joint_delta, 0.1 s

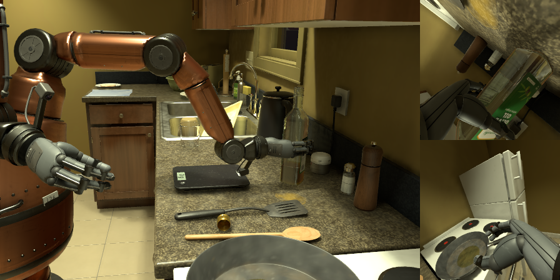R joints -41 55 -37 132 -3 -65 85, 521 -26 227, 53 73 -43, 81 -58 2, 41, tips 13 13 104, 20 66 105, 5 67 105, -8 34 55. L joints 24 74 -25 72 27 -63 -97, 548 621 116, 0 100 0, -100 0 2, 81, tips 13 10 103, 18 -90 104, 3 -90 105, -11 -90 102. Torso joints 299. Camera 948 -330 434, -57 77 -29, 80 60 1

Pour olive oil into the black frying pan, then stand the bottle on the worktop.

R500500500500500500500499t501499499i500500500m500499500r500500499 Lt500500500i500500499m500500500r500500500
